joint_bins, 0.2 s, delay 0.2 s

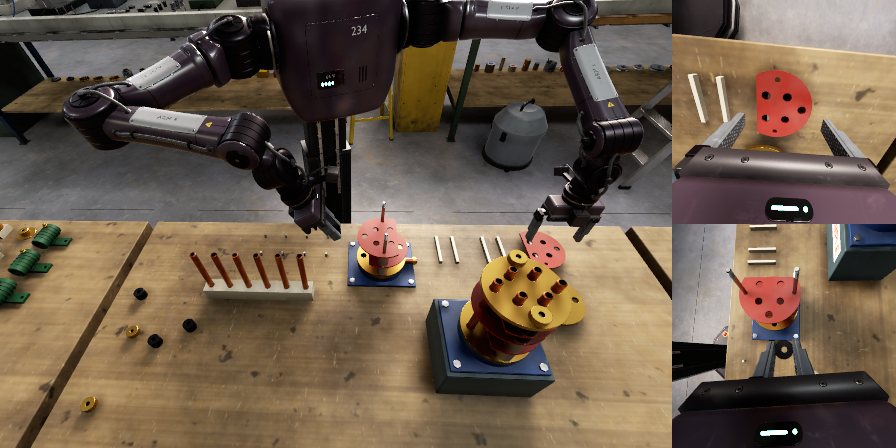R joints 73 66 -82 129 -59 -3 -107, 391 -110 182, 12 48 -87, 97 -25 0, 24. L joints 95 62 -123 78 -58 8 88, 503 446 70, 6 -2 -100, 34 94 0, 110. Torso joints 840. Base. Camera 855 -224 736, -65 16 -75, 29 96 -4

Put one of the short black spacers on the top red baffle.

137 100 131 108 119 136 125 0 128 128 128 129 128 128 128 255 128 128 128 128
